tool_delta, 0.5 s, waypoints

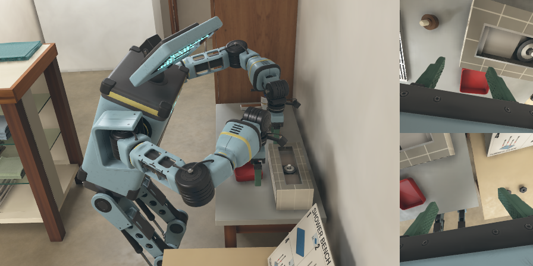R 133 886 1136, 0 100 0, -4 0 -100, 110. L 243 943 1441, -2 100 0, -4 -1 -100, 75. Base. Camera 1087, -4 53 84, 100 7 0

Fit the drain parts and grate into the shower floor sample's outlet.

R500500500500500500500 L447323547500501500500 B500500500
